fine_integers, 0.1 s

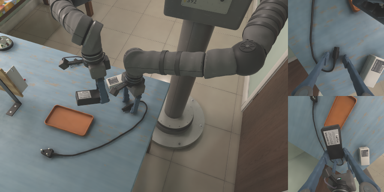R 503 -275 150, 12 8 -99, -77 -62 -15, 47. L 440 -194 17, 10 -8 -99, -63 -78 0, 50. Camera 883 -18 795, -54 -14 -83, -29 96 3
50262,-27544,14953,-27123,13055,-1103,4724,43955,-19411,1720,29147,-10309,1857,5016

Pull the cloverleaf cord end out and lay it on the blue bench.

50247,-27529,15020,-27136,13053,-1141,3739,43954,-19410,2419,29147,-10312,1866,5016
